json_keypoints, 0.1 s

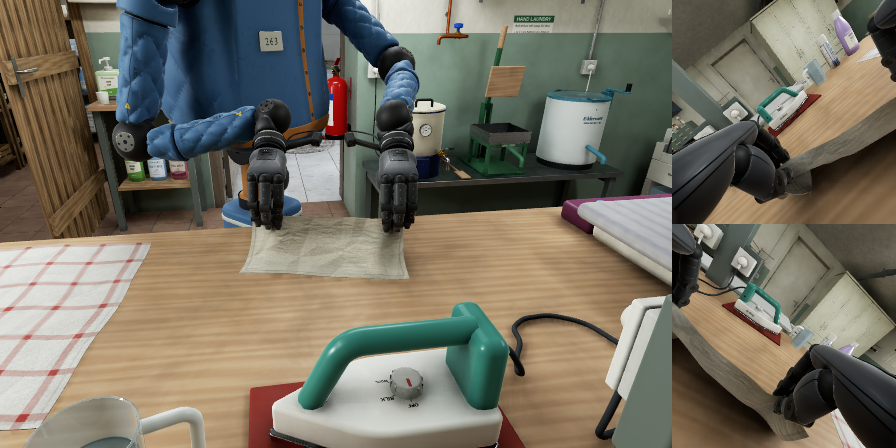R 341 -295 76, 17 -24 -96, 55 -78 30, 0, tips 15 38 124, 24 50 125, 6 50 125, -13 47 121. L 512 -175 75, 17 -24 -96, -56 78 -29, 0, tips 19 -46 120, 25 -61 125, 6 -59 125, -13 -51 121. Camera 851 -808 399, -53 73 -42, 81 59 0
{"right": {"points": [320.9, -265.8, 190.6, 335.4, -287.3, 73.0, 346.5, -302.9, 79.0], "thumb": [15.5, 37.6, 123.6], "index": [23.7, 50.2, 124.9], "middle": [5.6, 50.2, 124.6], "ring": [-12.6, 47.3, 120.6]}, "left": {"points": [490.8, -146.8, 190.1, 506.1, -167.5, 72.5, 517.3, -183.0, 78.4], "thumb": [19.4, -46.0, 119.6], "index": [24.7, -60.7, 125.4], "middle": [5.6, -59.0, 125.5], "ring": [-13.0, -51.5, 120.7]}}

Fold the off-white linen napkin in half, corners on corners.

{"right": {"points": [302.8, -240.0, 165.6, 317.1, -261.3, 48.0, 328.2, -276.9, 53.8], "thumb": [22.0, 72.6, 106.2], "index": [21.7, 28.2, 113.8], "middle": [5.6, 39.4, 118.8], "ring": [-12.1, 47.2, 120.5]}, "left": {"points": [473.4, -121.8, 165.1, 488.4, -142.4, 47.4, 499.5, -158.0, 53.3], "thumb": [21.4, -66.8, 108.8], "index": [22.7, -38.5, 116.0], "middle": [5.6, -46.7, 119.3], "ring": [-13.1, -51.8, 120.7]}}
